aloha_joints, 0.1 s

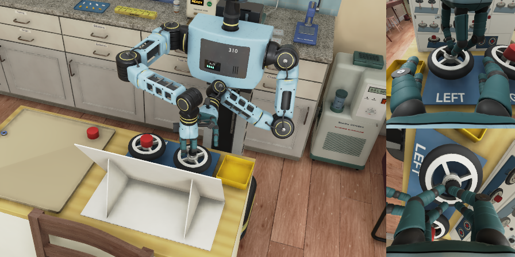R joints 88 20 -88 90 -92 91 -135, 469 -25 108, 0 1 -100, 91 42 1, 4, tips 19 -17 131, 19 4 126, -19 15 130, -19 -12 131. L joints 17 14 -77 130 -47 -97 153, 387 -5 108, 93 -1 -37, -1 -100 0, 112, tips 19 66 131, 19 -66 131, -19 -66 131, -19 66 131. Torso joints 690. Base. Camera 1495 290 1112, -73 -21 -64, -31 95 4
[0.305, 0.251, -1.340, 2.264, -0.812, -1.701, 2.671, 1.00, 0.019, 0.066, 0.131, 0.019, -0.066, 0.131, -0.019, -0.066, 0.131, -0.019, 0.066, 0.131, 1.542, 0.342, -1.534, 1.568, -1.600, 1.591, -2.348, 0.04, 0.019, -0.017, 0.131, 0.019, 0.004, 0.126, -0.019, 0.015, 0.130, -0.019, -0.012, 0.131, 0.690, 0.000, 0.000, 0.000]

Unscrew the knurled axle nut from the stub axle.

[0.305, 0.251, -1.339, 2.264, -0.810, -1.700, 2.671, 1.00, 0.019, 0.066, 0.131, 0.019, -0.066, 0.131, -0.019, -0.066, 0.131, -0.019, 0.066, 0.131, 1.542, 0.323, -1.540, 1.532, -1.600, 1.593, -2.598, 0.11, 0.019, -0.016, 0.131, 0.019, 0.014, 0.130, -0.019, 0.015, 0.130, -0.019, -0.013, 0.131, 0.690, 0.000, 0.000, 0.001]
